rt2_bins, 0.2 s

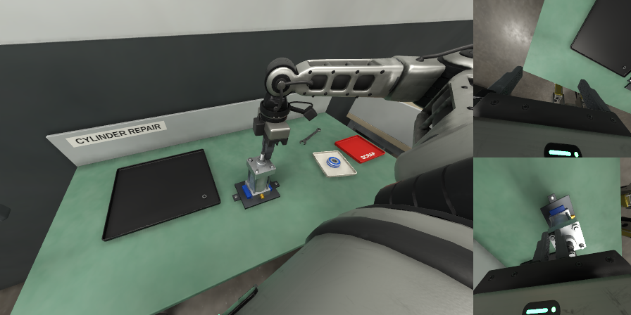R 346 -304 158, 0 0 -100, -91 41 0, 12. L 395 257 253, 0 0 -100, 0 -100 0, 110. Base. Head -33 45. Camera 108 -44 477, 59 -39 -71, -54 -84 0

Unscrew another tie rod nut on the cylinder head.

0 130 128 128 128 128 208 255 128 128 128 128 128 128 0 128 128 128 128 128
